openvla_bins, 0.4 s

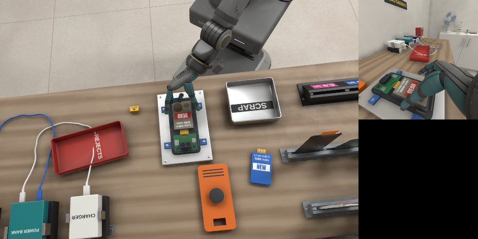R 7 -29 795, 10 90 43, -99 11 1, 53, tips 13 -6 104, 13 82 106, 5 37 62. Camera 1588, -5 -35 -94

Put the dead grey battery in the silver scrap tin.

129 135 138 128 129 128 151 128 129 128 127 127 128 128 128 128
